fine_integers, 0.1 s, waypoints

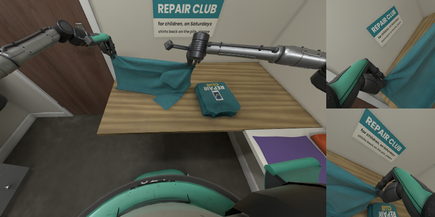R 602 -226 221, 30 -13 -94, 87 -38 33, 0, tips 12 35 125, 22 48 125, 7 52 127, -12 47 122, -28 49 110. L 735 165 222, 26 -21 -94, -73 59 -34, 0, tips 17 -35 125, 22 -51 126, 4 -50 126, -13 -47 121, -27 -49 110. Base. Head -9 49. Camera 112 -12 531, 58 -10 -81, -15 -99 1
60176,-22634,22086,23815,15618,2686,15,1206,3494,12456,2157,4841,12503,710,5176,12741,-1239,4659,12200,-2756,4895,10959,73486,16516,22206,-12724,26732,-4626,37,1669,-3519,12471,2157,-5107,12588,372,-5005,12565,-1250,-4697,12128,-2722,-4930,10954,0,0,0,-1496,8608

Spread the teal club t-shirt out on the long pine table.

61224,-23060,21158,23723,15549,2848,30,1818,6762,10990,1949,3270,11735,476,4078,12073,-1239,4654,12200,-2769,4985,10957,74575,16203,21363,-12686,26672,-4660,0,1908,-6686,11081,1911,-3117,11625,426,-4204,12081,-1242,-4715,12157,-2709,-5024,10952,1,11,2,-1537,8608
